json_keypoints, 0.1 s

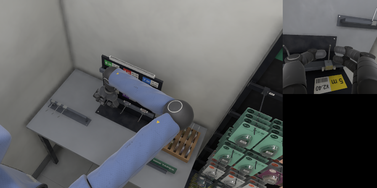R 760 -3 157, 7 21 -98, -2 98 21, 20, tips 0 -22 159, 15 21 160, -15 20 160. Base. Camera 31 -493 1533, 53 20 -82, 45 -89 8
{"arm": {"points": [751.8, -28.4, 274.1, 760.2, -22.9, 152.9, 759.5, 16.0, 161.1], "thumb": [0.0, -21.9, 158.6], "index": [15.2, 20.7, 160.2], "middle": [-15.2, 20.1, 160.2]}, "base": [0.0, 0.0, 0.000]}

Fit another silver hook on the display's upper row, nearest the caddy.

{"arm": {"points": [725.3, -4.7, 288.3, 733.5, 0.8, 167.1, 732.7, 39.5, 175.3], "thumb": [0.0, -22.6, 158.7], "index": [15.2, 20.5, 160.1], "middle": [-15.2, 20.0, 160.3]}}
